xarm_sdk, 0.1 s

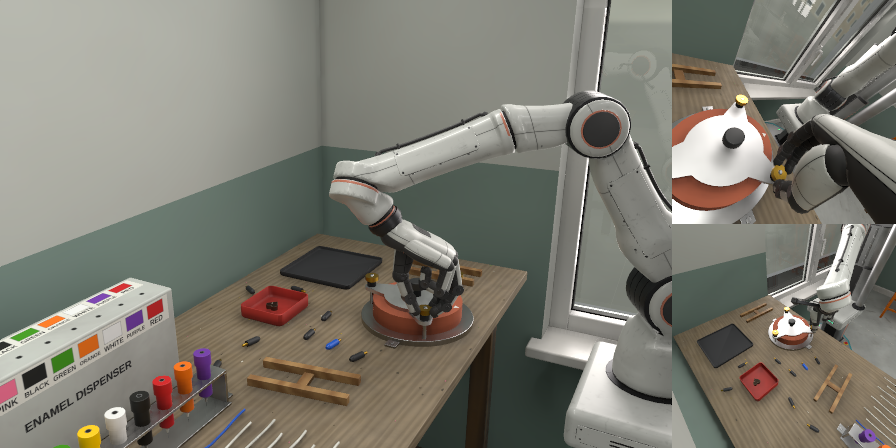R 470 160 86, -1 -1 -100, -83 -56 1, 17, tips 17 47 176, 35 86 177, 9 84 177, -15 61 80, -31 59 73. Base. Camera 41 1217 648, 48 -81 -33, -86 -51 -1
arm.set_servo_cartesian([470.2, 160.1, 85.8, 179.4, -0.1, -55.8])
arm.set_gripper_position(106)
arm.move_thumb(16.6, 47.1, 175.7)
arm.move_index(34.5, 86.4, 177.4)
arm.move_middle(8.9, 84.4, 176.8)
arm.move_ring(-14.7, 60.8, 79.7)
arm.move_little(-31.2, 59.2, 72.5)
base.move(0.0, 0.0, 0.0)

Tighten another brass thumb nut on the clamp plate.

arm.set_servo_cartesian([471.3, 157.5, 86.2, 179.4, -0.1, -56.0])
arm.set_gripper_position(18)
arm.move_thumb(19.6, 54.1, 173.7)
arm.move_index(33.5, 83.4, 176.4)
arm.move_middle(8.9, 81.4, 175.8)
arm.move_ring(-15.1, 61.3, 79.4)
arm.move_little(-30.2, 58.6, 73.0)
base.move(0.0, -0.1, 0.0)
